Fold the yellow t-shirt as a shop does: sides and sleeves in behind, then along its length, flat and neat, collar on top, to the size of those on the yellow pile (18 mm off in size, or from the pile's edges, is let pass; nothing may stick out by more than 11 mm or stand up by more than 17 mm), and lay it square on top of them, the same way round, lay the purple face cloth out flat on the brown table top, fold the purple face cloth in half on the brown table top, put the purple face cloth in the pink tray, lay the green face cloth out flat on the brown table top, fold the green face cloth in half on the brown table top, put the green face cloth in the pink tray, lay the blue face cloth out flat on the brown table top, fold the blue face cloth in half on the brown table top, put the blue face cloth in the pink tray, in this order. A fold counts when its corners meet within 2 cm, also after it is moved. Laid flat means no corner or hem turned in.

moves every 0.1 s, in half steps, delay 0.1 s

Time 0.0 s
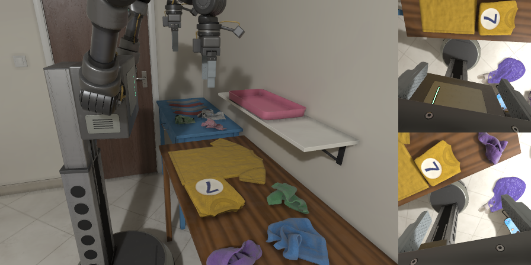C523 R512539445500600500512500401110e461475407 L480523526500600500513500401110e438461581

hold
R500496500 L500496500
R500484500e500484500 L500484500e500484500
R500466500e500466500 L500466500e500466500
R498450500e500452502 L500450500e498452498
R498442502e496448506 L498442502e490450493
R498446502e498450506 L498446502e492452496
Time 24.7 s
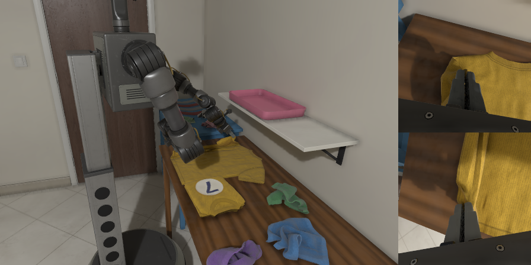C523 R473664582517588545567523429003e495614487 L557654612560574530537507407003e469574632

L500500500
hold
hold
hold
hold
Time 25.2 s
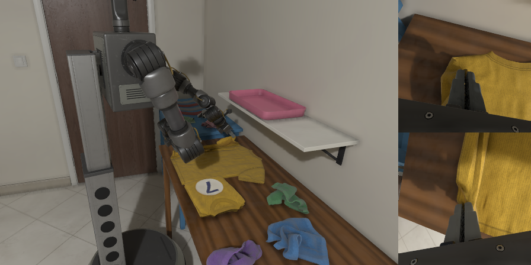C523 R473664582517588545567523429003e495614487 L557654612560574529536507407003e469574633

L501498498
hold
hold
L500500500
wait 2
R499496493500506504500 L505496483503506499500
R502492486502510510500 L510492465505512498500
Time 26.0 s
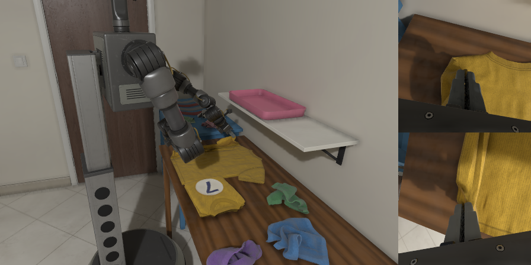C523 R473664582517588545567523429003e495614487 L557654612561574529536507407003e469574633

R504492480502512510500 L514492452505516498500
R506496481502512510500 L515496450504516502500
R506498481501514509500 L516500452503514503500e522496473
R505500483501514509500 L515502454502514505500e527494468
R505500483503512508500 L515504454504514506500
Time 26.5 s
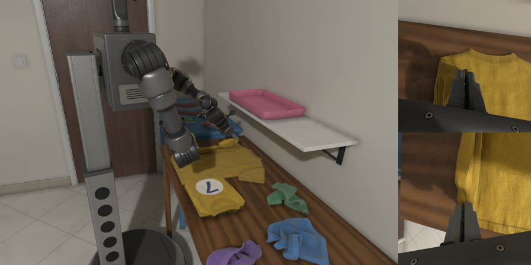C523 R474663578514589544557529423003e492617481 L561653600564573524524511404003e473574628

R505502483503512508500 L515504454504514506500
R504502480502512510500 L516506452505512504500
R506504481501514509500 L513510453503512503500
R505506483501514509500 L513512453502514505500
R506506485502514510500e492504479 L512514455502514505500
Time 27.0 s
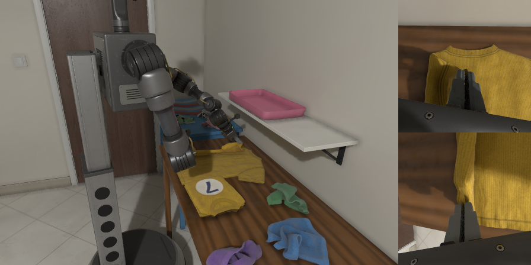C523 R475664573513589544546534418003e489618475 L564655589563575519513515402003e478574619

R505508483502512510500 L513516458504514506500
R505508483502512510500 L513520458505514504500
R503510484501512509500 L514522458505514504500
R502510486501514509500 L512524462505514504500e515502450
R504512486501514509500 L510524467503512503500
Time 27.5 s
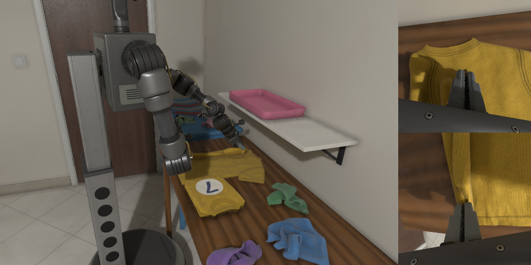C523 R476666569510589544533539414003e485620469 L568660578561578514500518402003e482575608

R505514489501512509500 L510526472503510503500
R504514491501510507500 L508530477502510505500
R502512494502508505500 L505530483503510503500
R500512496502508505500 L502526490501508503500
R499510497502506505500 L501522494501506503500
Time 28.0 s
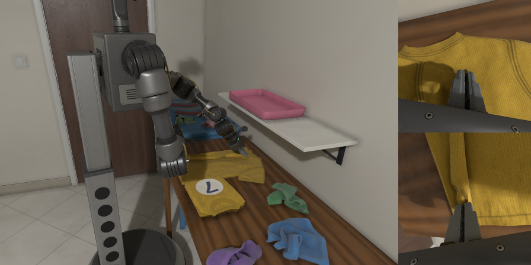C523 R477669567508589544523542412003e482620466 L570667572560579511491520403003e483577597

R500508500 L502516496501504503500
R500506500499502502500 L501512498502504501500
L501506498
L500502500
hold
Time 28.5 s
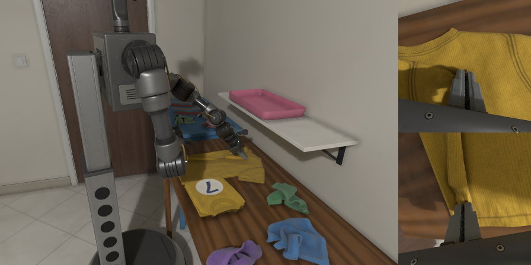C523 R477670567508589544520542412003e481621465 L570670572559580510487521403003e483579592

hold
hold
R500496500 L500494500500498500500
R500494500501498498500 L499486502498498499500
R499488502500496496500 L498478504496496498500
R498486504498494495500 L496472509497492497500
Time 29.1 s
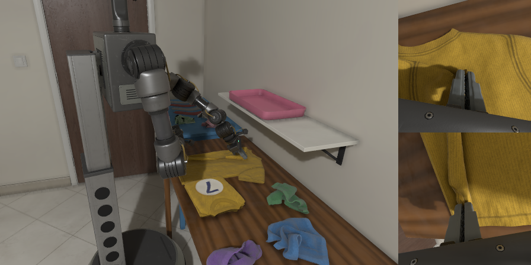C523 R477670567508589545520542412003e481621465 L570669572559580510488521403003e483578593

R497482507499490493500 L496466516497490497500
R495480511499488493500 L492462523495488496500e500480550
R496480514498486490500 L490460533495486496500
R495482517498486490500 L485462539495486496500
R492484518498484488500 L485462546494484493500
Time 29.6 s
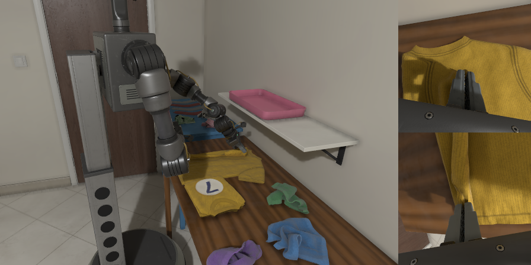C523 R477666569509589544530540413003e483620468 L569660576561578513498518402003e483574605

R491486522498484488500 L483468549494484493500
R490488524498484488500 L483474551494482493500
R492490525498484488500 L482476553493484495500e482492553
R492492523498484488500 L482480553493484495500
R490494524498484488500 L483482556494484493500
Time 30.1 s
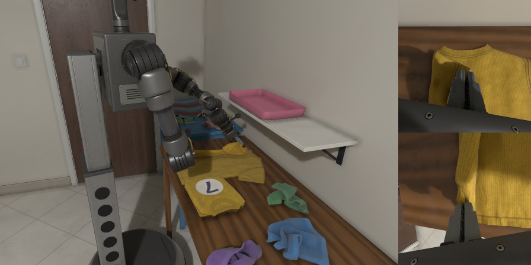C523 R475662574513589544546534418003e488618475 L564653588563576518513512402003e478573620

R490496524498484488500 L481486555494482493500
R492498525497484488500 L480488557494482493500
R492498525497482488500 L480492557493482495500e475498539
R492498525498482488500 L479496559494482498500e476496536
R492502525498484488500 L479498559496482498500e478498532
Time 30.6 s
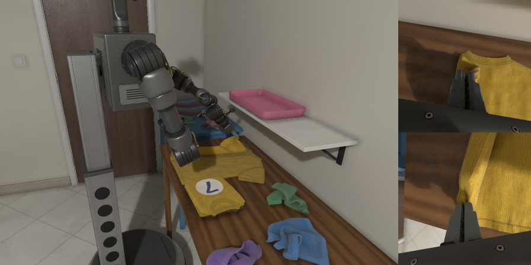C523 R473661580516588544560527425003e492616484 L560649602564574523527506404003e472572631

R491504527498484488500 L480500557496482500500e478502527
R489506526497482488500 L479502560497482501500
R489504526498482488500 L479504559497480503500
R490508524498482488500 L479510559497480503500
R492510525498484488500 L480512557497480503500
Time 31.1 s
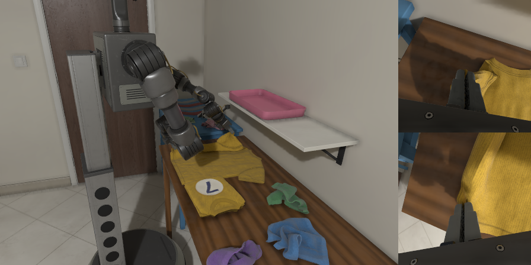C523 R470662587518587545573519434003e495613493 L555649617559575530542503409003e466573638

R492512525497484488500 L480518557497482503500e484504513
R492514525497482488500 L482522553497482503500e487504510
R491516522497482488500 L482528553497480501500e489508506
R492520518498484488500e509482536 L482532547496480500500
R493520517498484488500 L487534540497482501500
